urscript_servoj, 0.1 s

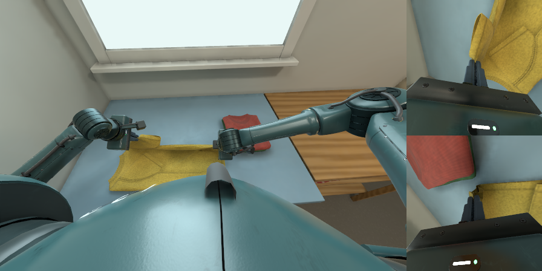R joints 83 21 -117 110 -138 68 12, 440 -45 59, 47 4 -88, -88 -7 -47, 2. L joints 4 53 -12 131 37 -89 -48, 406 309 132, 46 5 -89, -88 -6 -46, 2. Torso joints 444. Base. Head 5 52. Camera 104 7 565, 61 5 -79, 9 -100 0
servoj([1.4483, 0.3674, -2.0392, 1.9127, -2.4054, 1.1827, 0.2100]) # right
rq_move(249) # right
servoj([0.0634, 0.9326, -0.2099, 2.2913, 0.6504, -1.5472, -0.8339]) # left
rq_move(249) # left
set_torso([0.444])
set_base([0.000, 0.000, 0.0000])
set_head([0.0884, 0.9066])

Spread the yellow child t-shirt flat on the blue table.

servoj([1.4503, 0.3687, -2.0392, 1.9211, -2.4153, 1.1895, 0.2179]) # right
rq_move(253) # right
servoj([0.0400, 0.9433, -0.1963, 2.3076, 0.6492, -1.5329, -0.8339]) # left
rq_move(251) # left
